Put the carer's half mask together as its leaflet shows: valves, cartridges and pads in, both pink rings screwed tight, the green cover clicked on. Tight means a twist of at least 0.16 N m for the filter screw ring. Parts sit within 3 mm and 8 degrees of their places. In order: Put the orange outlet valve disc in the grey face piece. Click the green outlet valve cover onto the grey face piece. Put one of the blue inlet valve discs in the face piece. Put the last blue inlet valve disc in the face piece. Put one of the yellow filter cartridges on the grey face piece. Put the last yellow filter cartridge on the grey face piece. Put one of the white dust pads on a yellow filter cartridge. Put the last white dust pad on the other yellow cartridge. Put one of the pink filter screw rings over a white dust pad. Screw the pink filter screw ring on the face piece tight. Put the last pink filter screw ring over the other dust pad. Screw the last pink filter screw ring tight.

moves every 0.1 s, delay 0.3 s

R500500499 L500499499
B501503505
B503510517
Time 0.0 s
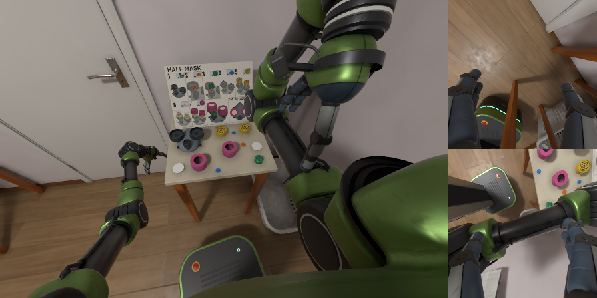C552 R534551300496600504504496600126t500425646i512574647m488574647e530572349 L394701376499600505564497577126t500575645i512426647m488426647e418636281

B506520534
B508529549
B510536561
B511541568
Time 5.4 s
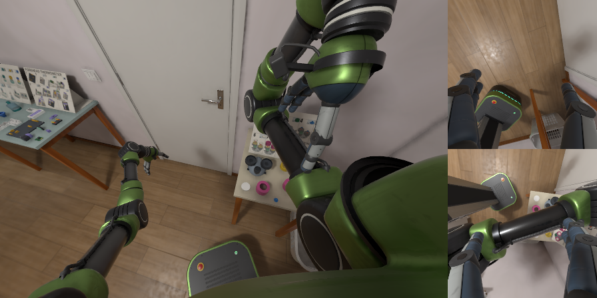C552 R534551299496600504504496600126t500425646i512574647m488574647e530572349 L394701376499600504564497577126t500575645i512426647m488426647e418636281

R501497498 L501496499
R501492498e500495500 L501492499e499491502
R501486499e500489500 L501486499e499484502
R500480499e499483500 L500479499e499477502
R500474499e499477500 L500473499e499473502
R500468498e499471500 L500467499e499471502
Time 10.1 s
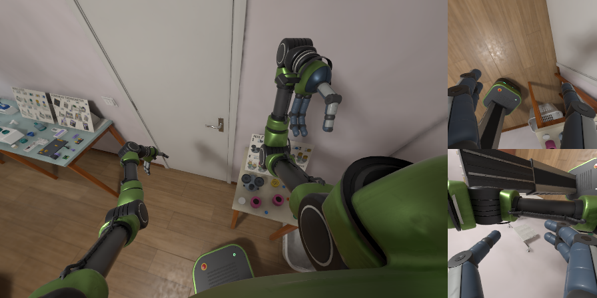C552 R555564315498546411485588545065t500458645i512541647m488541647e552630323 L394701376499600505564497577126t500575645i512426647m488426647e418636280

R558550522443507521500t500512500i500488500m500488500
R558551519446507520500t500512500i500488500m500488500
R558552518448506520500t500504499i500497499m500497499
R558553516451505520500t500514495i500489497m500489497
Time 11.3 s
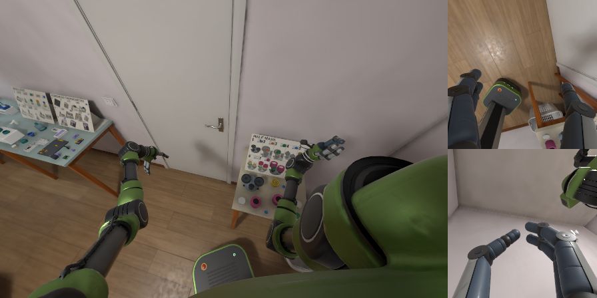C552 R606606335509407463434522428008t500488643i512513645m488513645e551658265 L394700376499600504564497577126t500575645i512426647m488426647e418636281

R543558506469497523500
R536551505473497521500
R528542503479497518500
R517527501486498512500
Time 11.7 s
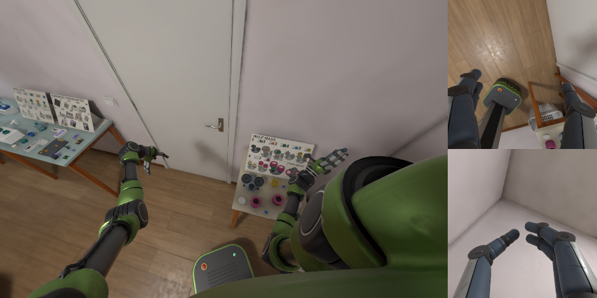C552 R622624339531405499434480428011t500485645i512513646m488513646e546658256 L394700376499600504564497577126t500575645i512426647m488426647e418636281

R509514500
hold
hold
hold
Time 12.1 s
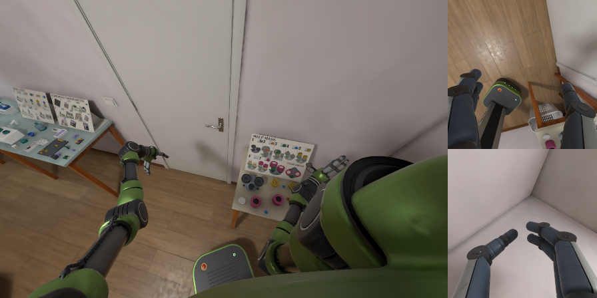C552 R632640341549416524444448435014t500484645i512515646m488515646e542658251 L394700376499600504564497577126t500575645i512426647m488426647e418636281

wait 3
R501498498
hold
hold
R500499498
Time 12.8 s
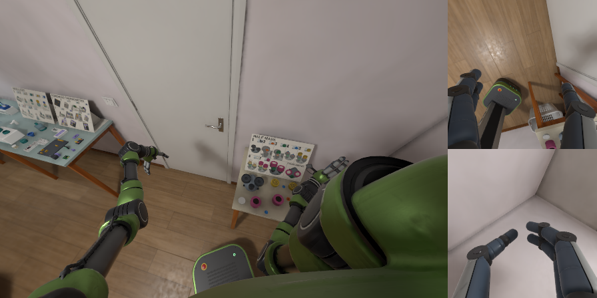C552 R633640341551418525445446436014t500484645i512515646m488515646e542658250 L394700376499600504564497577126t500575645i512426647m488426647e418636281

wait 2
R500500498
R502503500499499502500
R505508503496499504500
R508515506493498506500
R511522509489496509500
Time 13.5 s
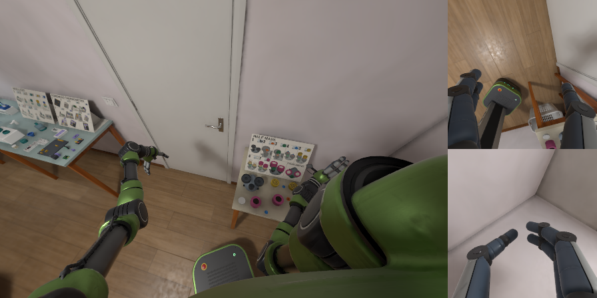C552 R633640341551418526445446436014t500484645i512515646m488515646e542658250 L394700376499600504564497577126t500575645i512426647m488426647e418636281

R514531511486495512500
R516540513483494516500
R517549513481493519500
R517556512479492522500
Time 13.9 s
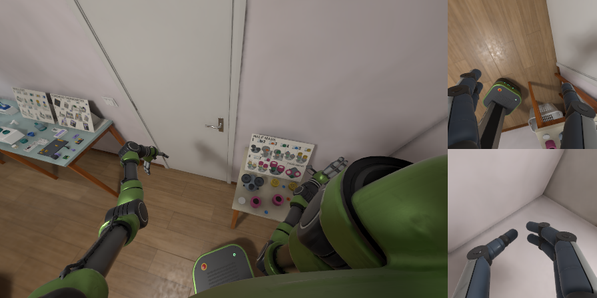C552 R635645344555423533450438439014t500484645i512515646m488515646e541658250 L394700376499600504564497577126t500575645i512426647m488426647e418636281

R515563509478490525500
R512568504477490527500
R507572498476490530500
R502574493476490531500
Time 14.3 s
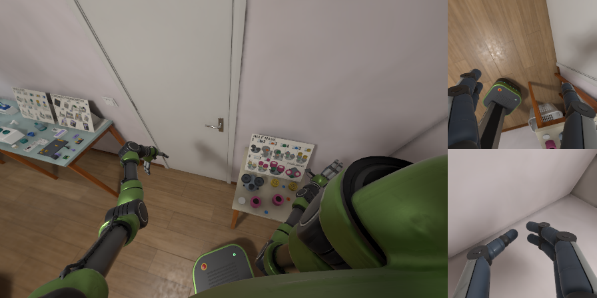C552 R641661349565444551469419451014t500484645i512515646m488515646e541658251 L394700376499600504564497577126t500575645i512426647m488426647e418636281

R495574487476490532500
R488571483477490533500
R481566479478490532500
R476560476480490532500
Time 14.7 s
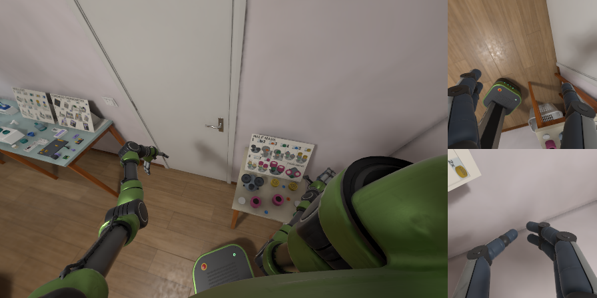C552 R643684350570481568501404471014t500484645i512515646m488515646e540658251 L394700376499600504564497577126t500575645i512426647m488426647e418636281

R473552474482491530500
R471544473484492528500
R471536474486493526500
R473529476488493523500
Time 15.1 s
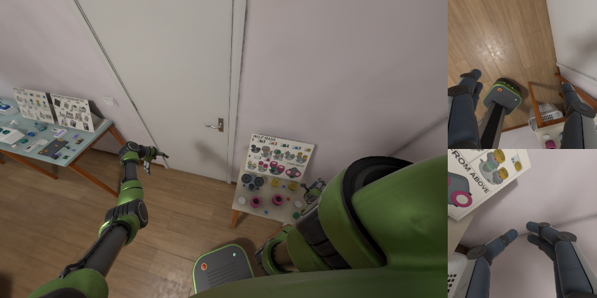C552 R637706344563520575536407495014t500484645i512515646m488515646e540658252 L394700376499600504564497577126t500575645i512426647m488426647e418636281

R476522479490494519500
R481516483492496515500
R486510487494497510500
R492505492497498506500
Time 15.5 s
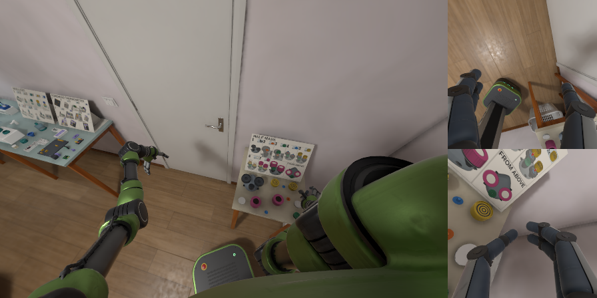C552 R628718336547546575560420511014t500484645i512515646m488515646e540658253 L394700376499600504564497577126t500575645i512426647m488426647e418636281

R496502496
hold
R499500499500500501500
hold
